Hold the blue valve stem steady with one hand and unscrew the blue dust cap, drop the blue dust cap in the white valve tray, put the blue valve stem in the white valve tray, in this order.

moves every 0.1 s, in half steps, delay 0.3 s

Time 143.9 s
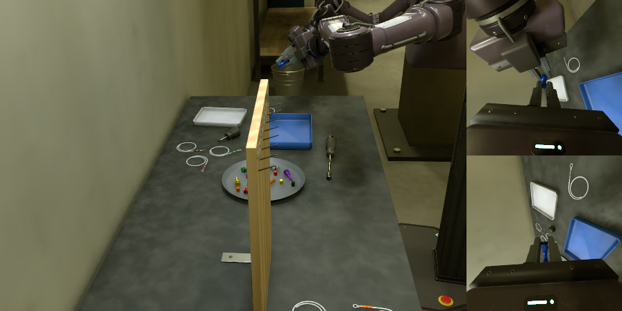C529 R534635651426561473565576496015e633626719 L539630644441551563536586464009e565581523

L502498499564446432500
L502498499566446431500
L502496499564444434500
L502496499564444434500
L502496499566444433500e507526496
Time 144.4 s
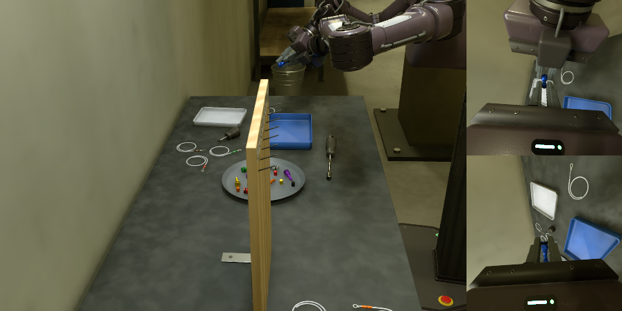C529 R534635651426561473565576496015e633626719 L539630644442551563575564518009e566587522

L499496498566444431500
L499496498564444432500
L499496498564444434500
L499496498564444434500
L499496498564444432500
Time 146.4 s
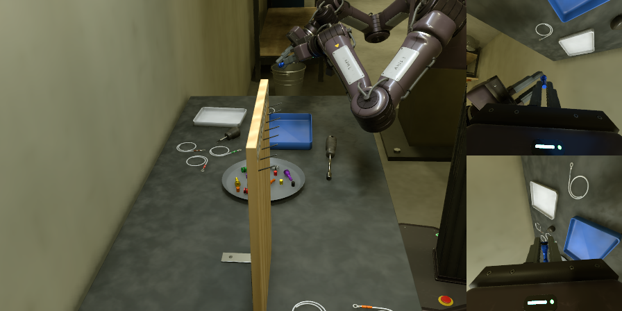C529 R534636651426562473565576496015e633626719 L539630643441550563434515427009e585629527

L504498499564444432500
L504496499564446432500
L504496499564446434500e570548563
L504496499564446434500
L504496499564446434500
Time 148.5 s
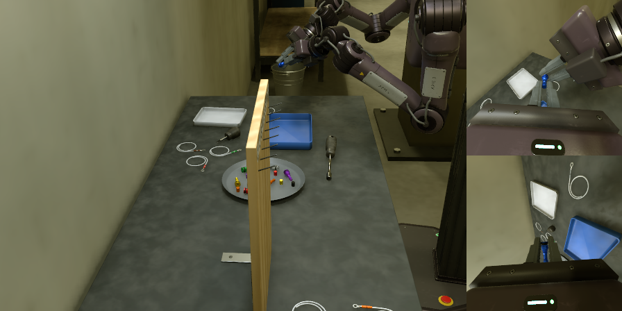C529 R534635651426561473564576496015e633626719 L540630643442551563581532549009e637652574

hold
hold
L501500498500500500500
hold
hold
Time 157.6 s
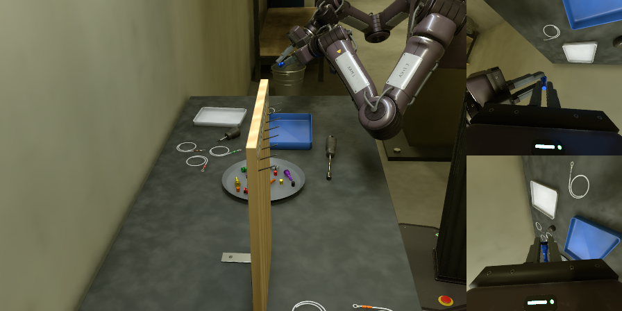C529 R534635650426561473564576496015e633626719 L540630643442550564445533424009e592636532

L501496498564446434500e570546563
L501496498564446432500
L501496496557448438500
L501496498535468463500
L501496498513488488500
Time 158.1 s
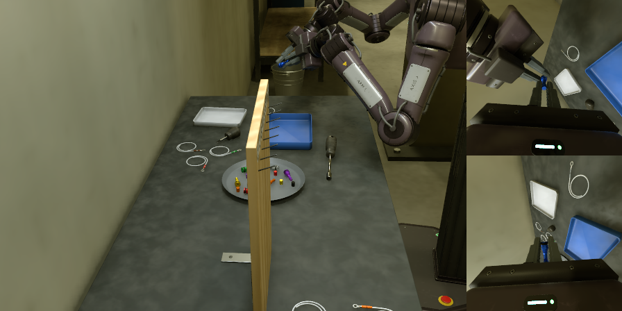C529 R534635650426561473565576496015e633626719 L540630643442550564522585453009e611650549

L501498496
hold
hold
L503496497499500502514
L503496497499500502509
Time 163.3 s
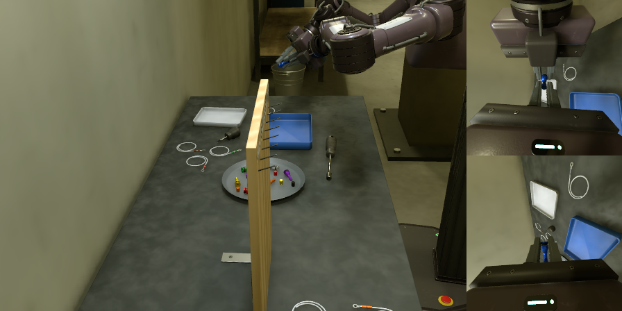C529 R534635651426561473565576496015e633626719 L540630643441550563557581490009e566585522

L502498499558452440500e505520496
L502498499562448434500
L502498499564446432500
L502498499564444432500
L502498499564446434500
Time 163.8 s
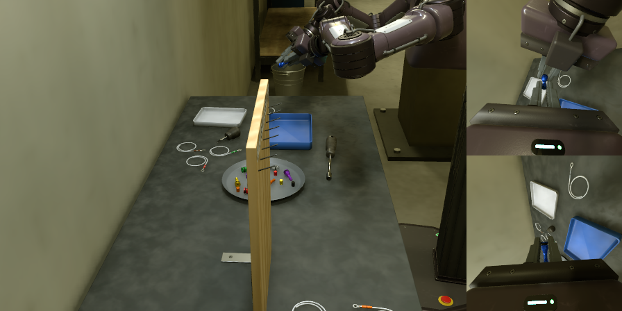C529 R534635651426561473564576496015e633626719 L540630643441550564579554530009e567589521

L502498499564446434500
L504498499564446432500
L504498499562446432500
L502498499562446432500
L502498499562446432500
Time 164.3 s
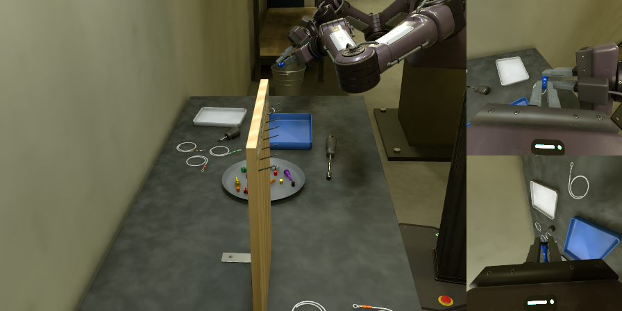C529 R534635650426561473564576496015e633626719 L540630643441550564557470576009e570599520

L502498499564446432500e512528505
L504498499564446432500
L504498499562446432500
L504498499562446432500
L504496499562446434500
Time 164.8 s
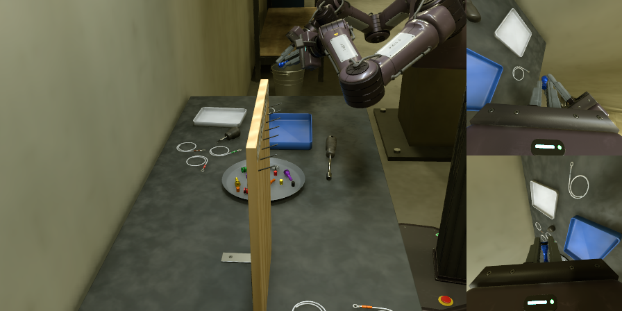C529 R534635651426561473564576496015e633626719 L540630643442550564481415549009e574607520

L504496499564446434500
L504496499564446432500
L502496499564446432500
L502496499562446432500e524544518
L504496499562446434500
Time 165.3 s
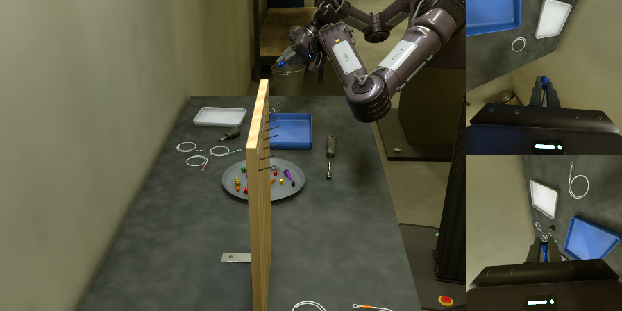C529 R534635650426561472564576496015e633626719 L540630643441550564423442475009e580619523

L503496497564444434500
L503496497564446432500
L501496498564446432500
L501496498562444434500e548550538
L501496498562444434500
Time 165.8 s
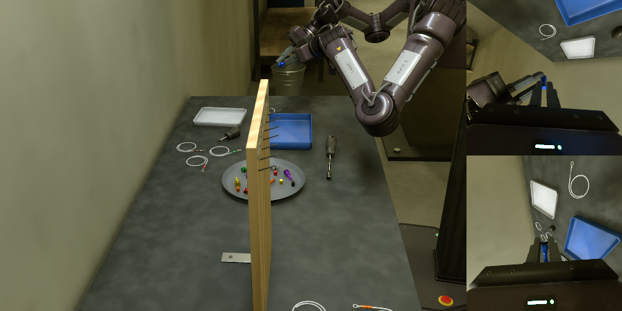C529 R534635650426561472564576496015e633626719 L540630643441550564439524425009e589633529

L503496497564446434500
L503496497564446434500e570548561
L503496497562446434500
L503496497548458449500
L501496498522480475500
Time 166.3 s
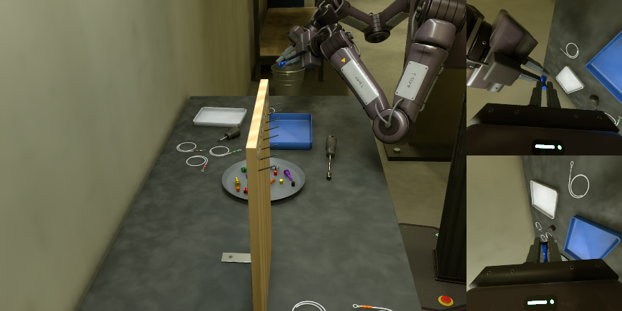C529 R534635650426561472565576496015e633626719 L540630643442550564514584447009e606647543

L501496496
hold
hold
L503496497501500502514
L503496497499500502509e491496484
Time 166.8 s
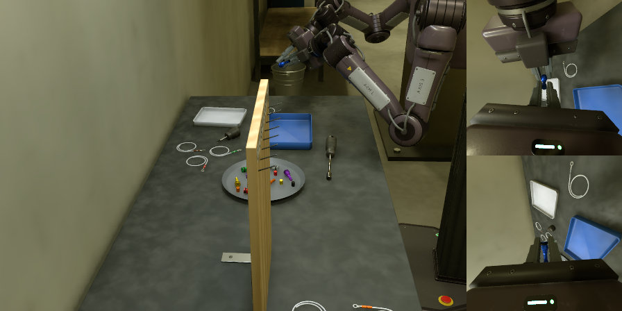C529 R534635650426561472564576496015e633626719 L540630643442551564550584478009e615651553

L503496497499500502500e490496486
Le494498493
hold
hold
L502498501484512517500
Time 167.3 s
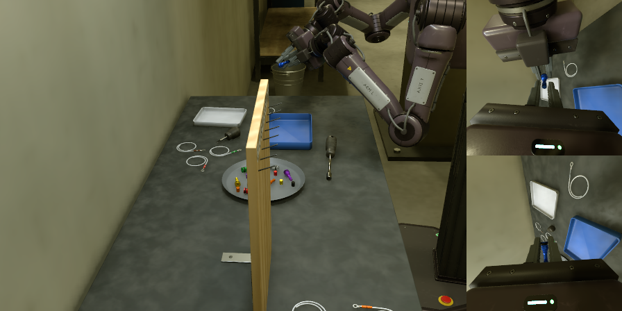C529 R534636651426561473565576496015e633626719 L540630642441550564550584479018e615651551

L502498501461534545500
L500500500443550562500
L499500498436554568500
L500500500436554568500
L502500501438554566500e430442451
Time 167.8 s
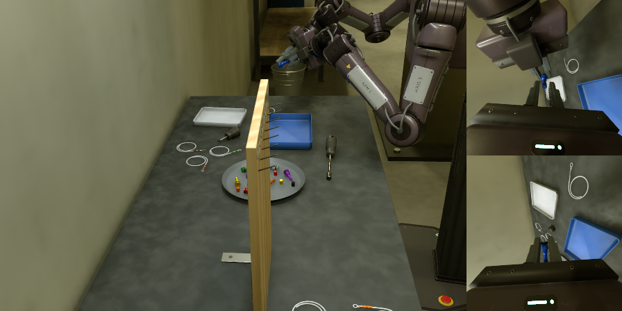C529 R534635651426561473565576496015e633626719 L540629643441550563525586455018e605646541

L502500501438554566500
L502500499438554568500
L502498499438554568500
L504498499436554568500
L502498501436554568500
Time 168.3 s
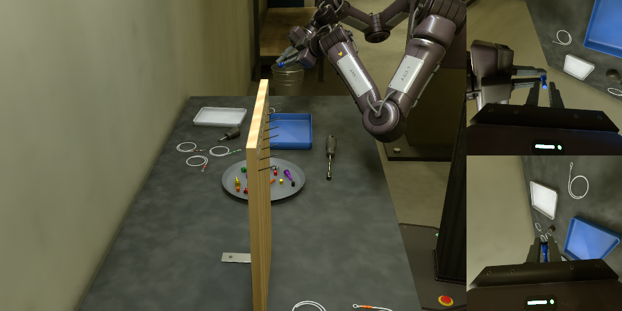C529 R534635651426561473565576496015e633626719 L540630643441550563447535423018e588631528

L502500501438552568500
L502500499438552568500
L504498499436554568500
L502498499436554568500e473454493
L502498499436554568500
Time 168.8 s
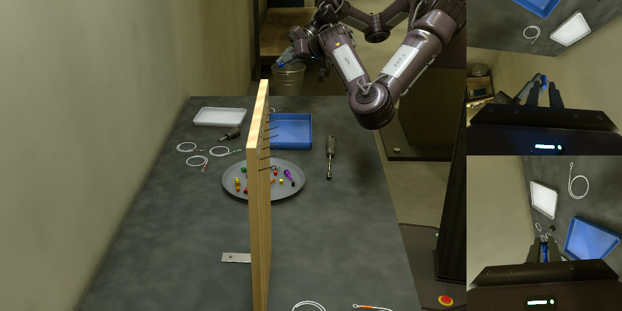C529 R534635651426561473565576496015e633626719 L540630643441550563420451464018e579618523

L502498499438554566500
L504498499438554566500
L502500499436552568500
L502498499437552570500
L502498499436554568500
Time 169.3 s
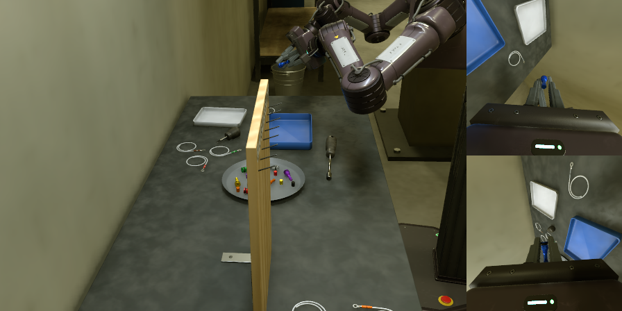C529 R534635651426561473565576496015e633626719 L540630643442550564470414540018e573606521

L504498499436554566500
L502498499438554568500e489462499
L502500499438554568500
L502500499436554568500
L502498501436554568500
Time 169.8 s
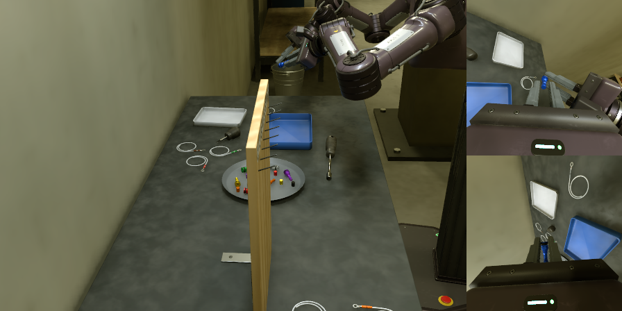C529 R534635651426561473565576496015e633626719 L540630643441550563548459578018e570597520

L502498501436554568500
L504498499436554568500
L504498499438554568500
L502498499438554568500
L502498499450540552500e490470509
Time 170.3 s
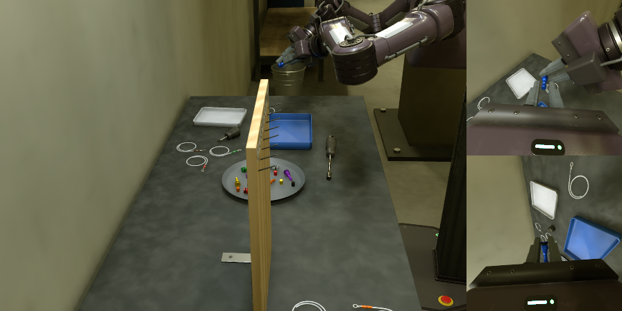C529 R534635651426561473565576496015e633626719 L540630643441550563580544540018e567589521

L502500499476520524500
hold
L502498499500500500500
hold
L502498499
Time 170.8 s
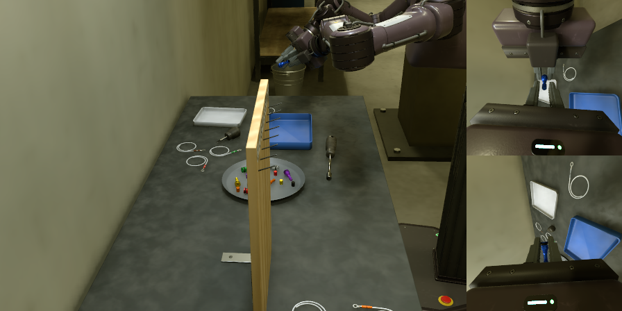C529 R534635651426561473565576496015e633626719 L540630643441550563558581489018e566583522

L502498499500500500482
hold
hold
hold
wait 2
L502498499515488485500
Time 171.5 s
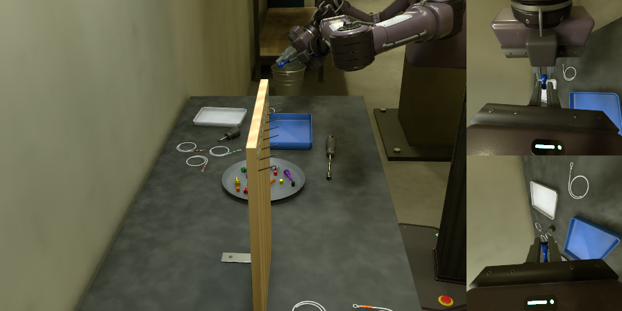C529 R534635651426561473565576496015e633626719 L540630643441550563558581489009e566583522

L502498499540466457500
L504498499558450440500
L504498499564446434500
L502498499564446432500
L502498499564446432500
L502498499564446434500e508526500
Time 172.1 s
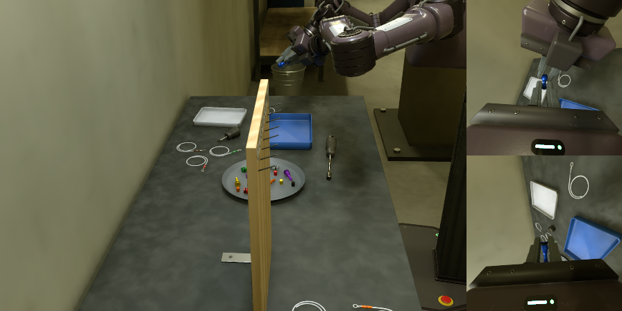C529 R534635651426561473564576496015e633626719 L540630643441550563579554530009e567589521

L504498499564446434500
L504498499562446432500
L504498499562446432500
L504498499564446432500
L504498499564446432500
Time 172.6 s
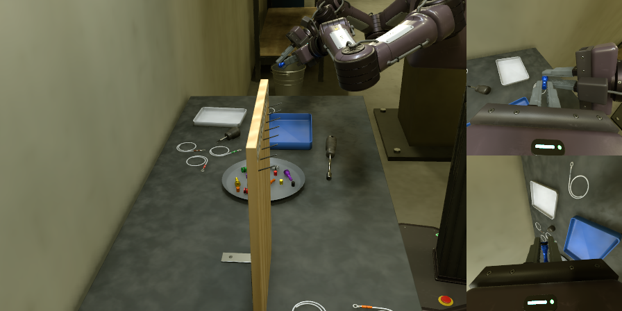C529 R534635650426561473564576496015e633626719 L540630643441550564557470576009e570597520

L504498499562446432500
L504498499562446432500
L504498499564446432500e512530505
L504496499564446432500
L504496499562446432500
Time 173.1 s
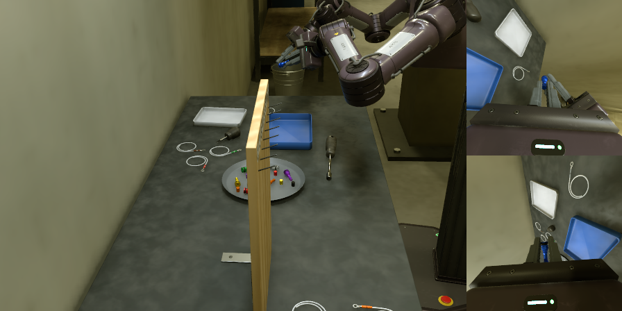C529 R534635650426561473565576496015e633626719 L540630643442550564481415549009e574607521

L504496499562446434500
L504498499564446434500
L504496499564446432500
L504496499564446432500
L502496499564446432500e530542516
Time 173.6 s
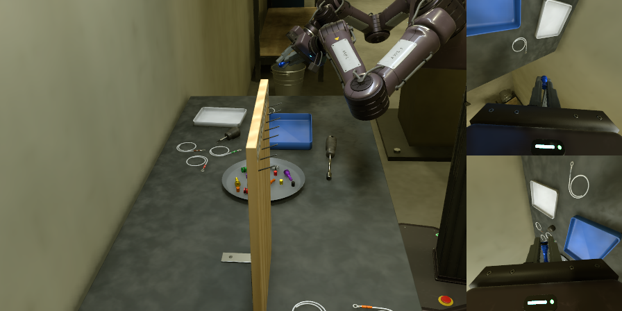C529 R534635650426561472564576496015e633626719 L540630643441550563423441475009e579617522

L501496498564446432500
L503496497562446434500
L503498497562444434500
L503496497564444432500
L501496498564446432500e550554544
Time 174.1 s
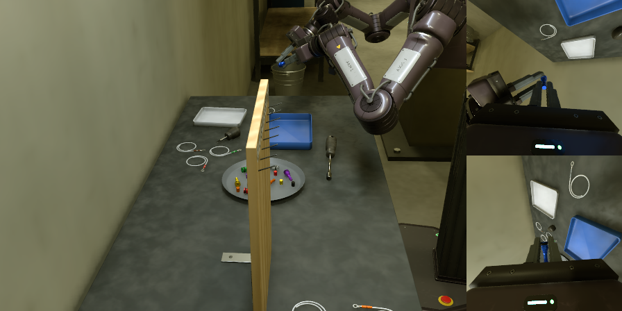C529 R534635650426561472564576496015e633626719 L540630643442550564439524425009e588630528

L501496498562446434500
L503496497562444434500
L503496497564444432500
L503496497550458448500e555532555
L503496497523480477500
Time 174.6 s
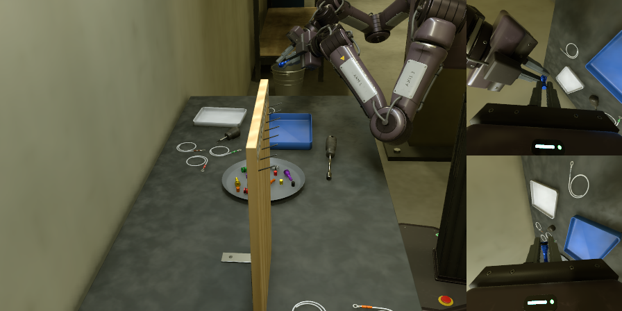C529 R534635650426561472565576496015e633626719 L540630643442550564514583446009e604645540

L501496496
hold
hold
L503496497499500502515
L503496497499500502509
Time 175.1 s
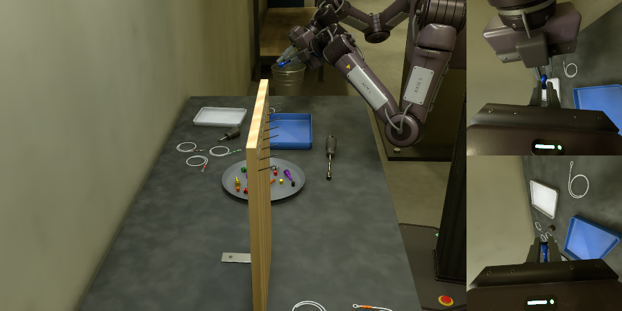C529 R534635650426561472564576496015e633626719 L540630643441550564549584479009e611650548

hold
hold
L502498499486512516500
L502498501460534543500
L500498500443550562500
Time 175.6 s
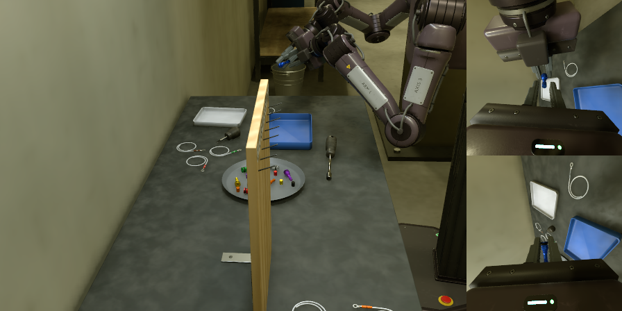C529 R534635651426561473565576496015e633626719 L540629642441550563549585479019e611650547

L500500500436554568500e424446437
L500502500436554568500
L502500501438554568500
L502500501438554566500
L502498499436554568500
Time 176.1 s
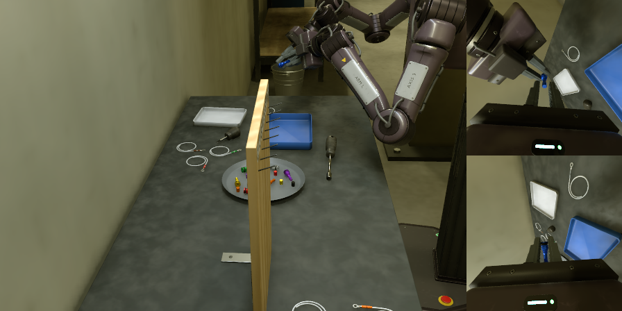C529 R534635651426561473565576496015e633626719 L540629643441550563492574434018e594638533

L502498499436554568500e457442473
L502498499438552568500
L502498499438552568500
L504500499436554566500
L504500499436554566500
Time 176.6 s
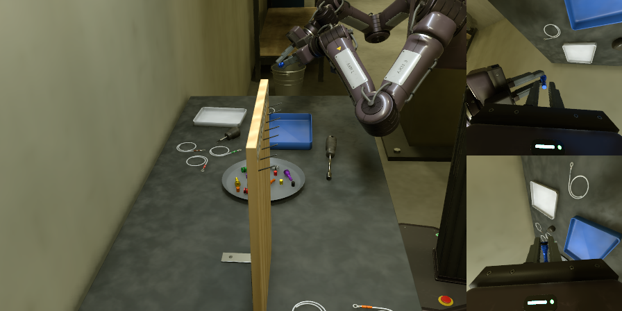C529 R534635651426561473565576496015e633626719 L540629643441550563427501431018e582623524

L502498501436554568500
L502498499438554568500
L502498499438554568500
L502498499436554568500
L504498501436554568500e479460500
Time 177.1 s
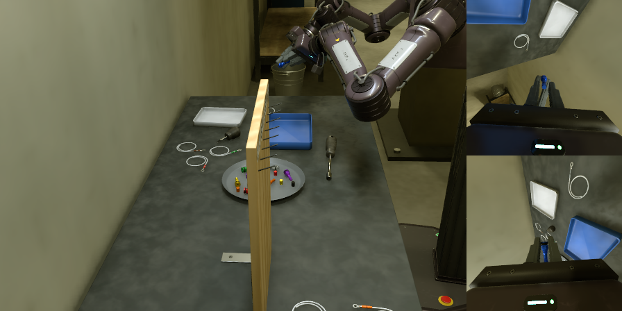C529 R534635651426561473565576496015e633626719 L540630643441550563432427495018e576612521

L502500499438554568500
L502498499438554568500
L502498499436552568500
L502498499436552568500
L502500499436554568500
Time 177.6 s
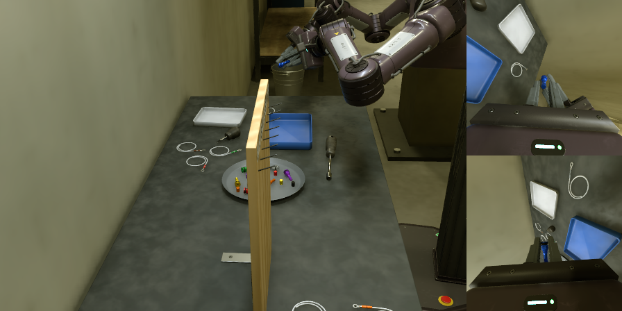C529 R534635651426561473565576496015e633626719 L540630643441550564502422563018e571601520

L502500499436554568500
L504498499436554568500
L504498499438554568500e490462503
L502498499438554568500
L502498501436554568500
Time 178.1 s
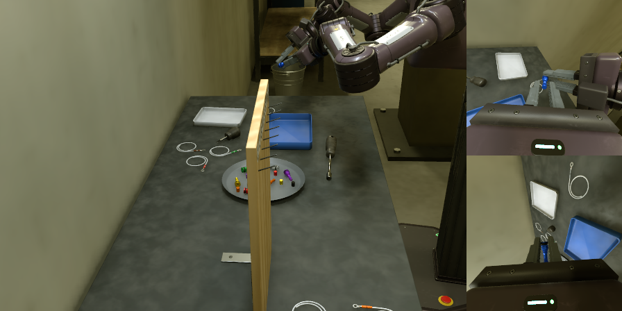C529 R534635651426561473565576496015e633626719 L540630643441550563570493571018e568594520

L504498501436554568500
L502498499436554568500
L502498499450540552500
L502498499477520523500
L502500499495506505500
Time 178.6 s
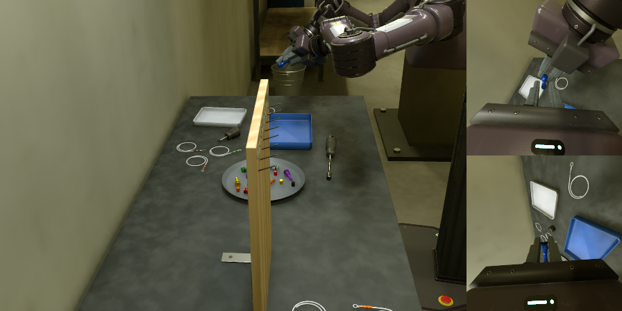C529 R534635651426561473565576496015e633627719 L540630643441550564571570511018e566584521

hold
hold
L502498499500498500482
hold
L502498501500500500500
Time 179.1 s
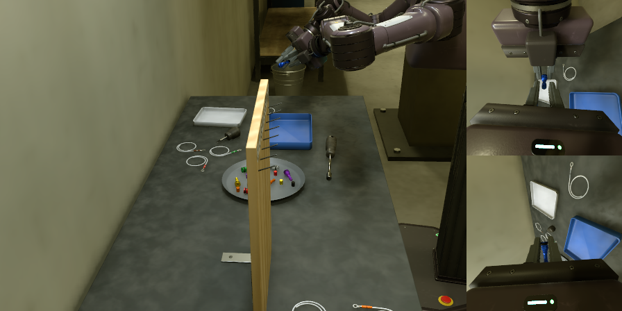C529 R534635651426561473565576496015e633627719 L540630643441550564557581489018e566583521

hold
hold
hold
L504498499515488485500
L504498499540466457500
L504498499557452438500
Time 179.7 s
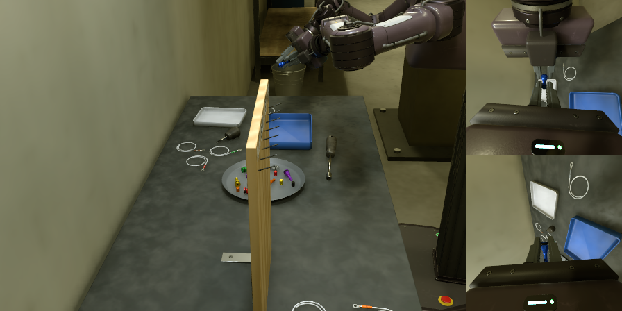C529 R534635651426561473565576496015e633627719 L540630643441550563558581490009e566583522

L502498499564448432500
L502498499564446432500e508528498
L502498499564446434500
L504496501564446434500
L504496499562446432500
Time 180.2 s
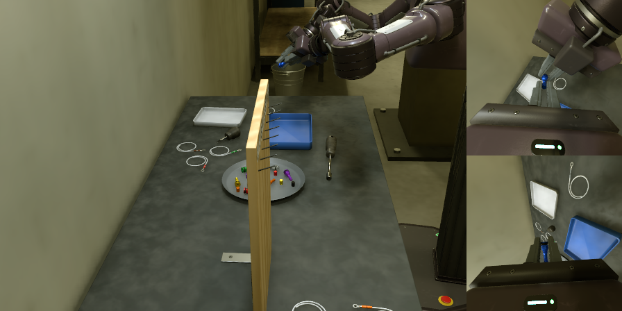C529 R534635651426561473564576496015e633626719 L540630643442551564581538544009e568590521

L502496499562446434500e507526502
L502498499564446434500
L502498499564446432500
L503498497562446432500
L503496497562446432500
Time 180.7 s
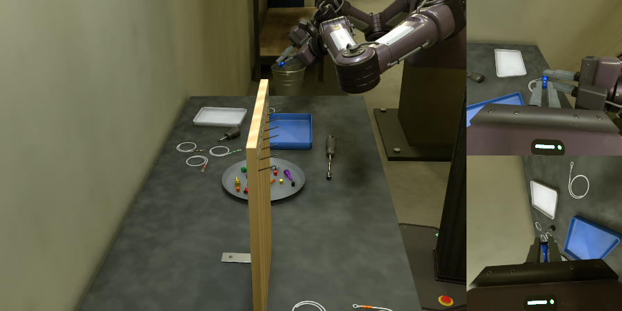C529 R534635651426561473564576496015e633626719 L540630643441550564544454577009e570598520

L504496499564444432500
L502496499564444434500e510530505
L502498499562446434500
L503496497562446432500
L503496497564446432500
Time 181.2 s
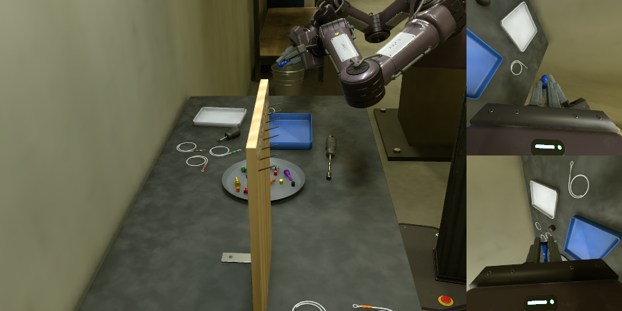C529 R534635650426561473565576496015e633626719 L540629643441550563465414536009e574608521

L504496499564446434500
L503498497564446434500
L503498497564446432500e524538510
L503496497562446432500
L504496499562446434500
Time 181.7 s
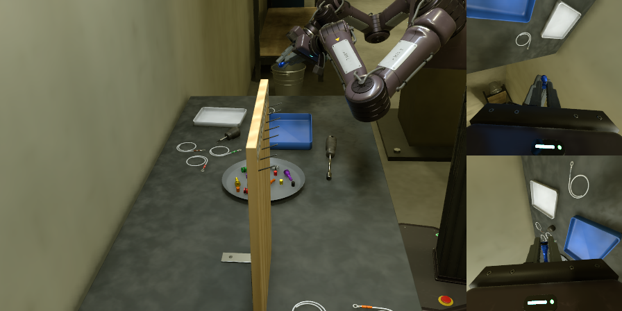C529 R534635650426561473564576496015e633626719 L540629643441550563419456460009e579619523

L504496499564446434500
L505496496564446432500
L505496496564446432500
L505496496562446434500e548550536
L505494496562446434500
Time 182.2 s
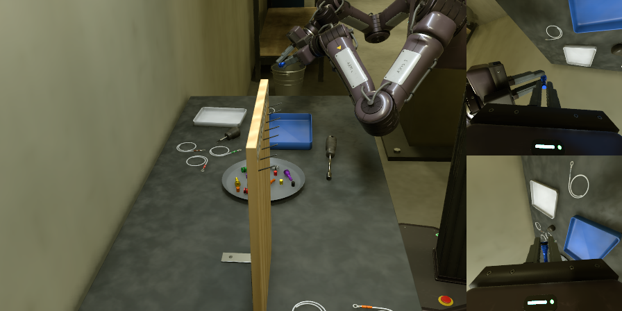C529 R534635650426561472564576496015e633626719 L540629642442550564451541423009e588632528

L507494494564446432500
L507494494564446432500
L507494496548458449500e554534549
L505494496523478477500e523512521
hold
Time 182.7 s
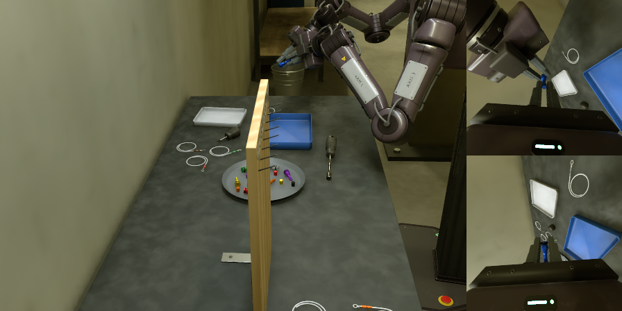C529 R534635650426561472564576496015e633626719 L541629642442550564530586459009e605647542

hold
hold
L516486485500502500500e521512531
L521478471e542522565
L488492472501498498500e535520577
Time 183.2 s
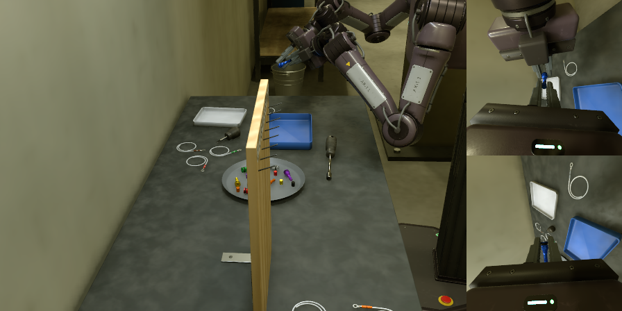C529 R534636651426561473565576496015e633626719 L541629641441550563549585479009e608648544

L445512482504494493500e516510577
L420528496508490483500e506502588
L412536506512484476500e496494580
L416540512515480473500e480490554
L418540511515480473500e476488546
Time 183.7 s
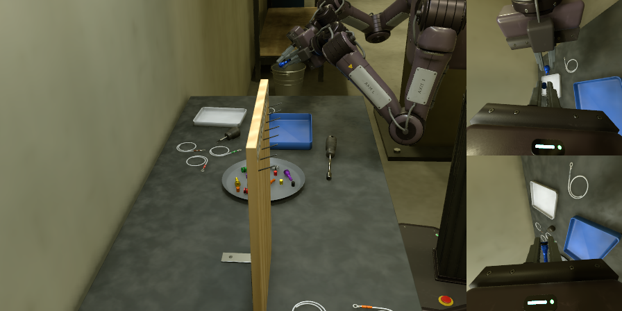C529 R534635651426561473564576496015e633626719 L535628636442551563553583482009e616652564

L420542511515480473500e469486538
L420544512515480473500
L420546511513478473500
L420548511513476473500
L422552510513476473500
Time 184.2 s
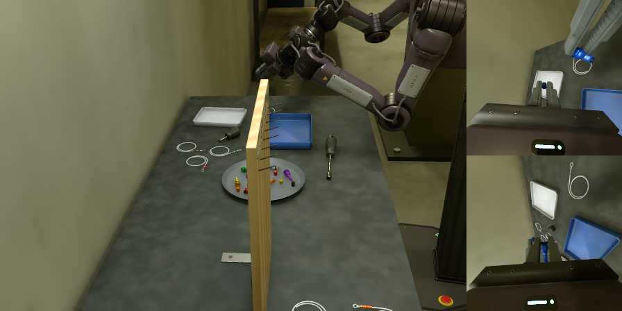C529 R534635651426561473565576496015e633626719 L512640640446558561574567503009e609648577

L424554509513476473500
L428558510514476475500e445470505
L432562509512476476500e445468503
L440566507512476476500e448466509
L450568506510478478500
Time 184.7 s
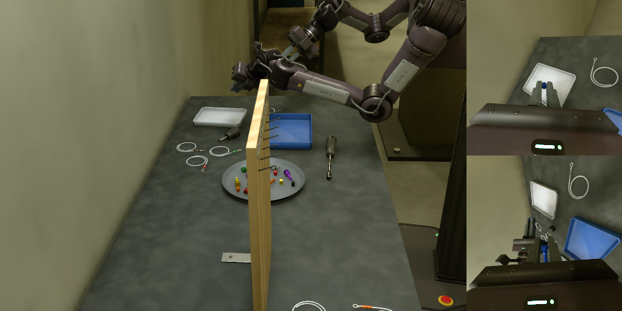C529 R534635651426561473565576496015e633626719 L490655645450564558586543527009e595641581

L464562504505486488500
L476552503
L485540498
L493528498
L498514499
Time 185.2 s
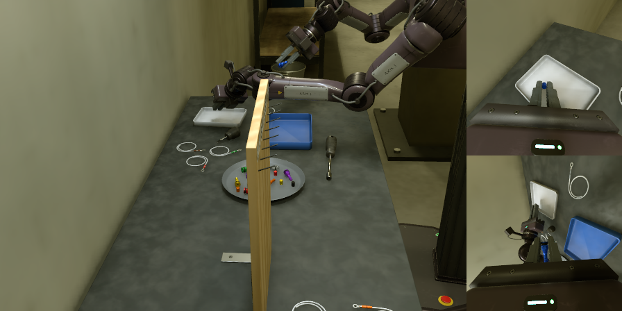C529 R534635651426561473565576496015e633626719 L476673648452568556586524544009e585634584

hold
L501498498
hold
hold
hold
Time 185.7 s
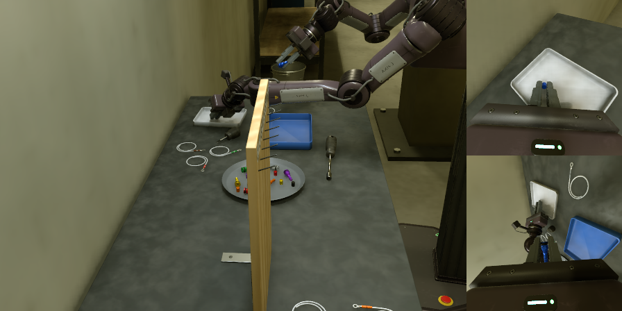C529 R534635651426561473565576496015e633626719 L475679648452568555586525544009e584633583

hold
L503498495
hold
hold
hold
L502496499500500500519
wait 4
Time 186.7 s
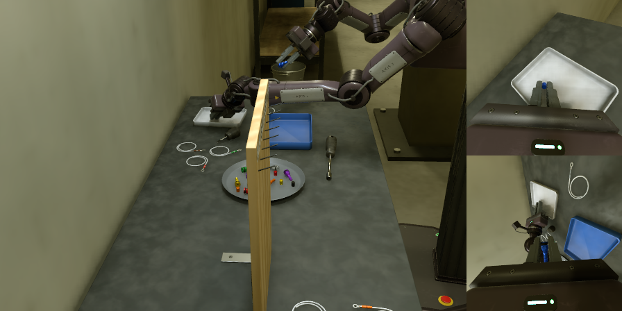C529 R534635651426561473565576496015e633626719 L475679648452568555586525544009e584633583

hold
R496500499504498501500 L501486496
R485504500511494501500 L500466494
R473508499518492503500 L498444484
R463514500526488503500 L494428466
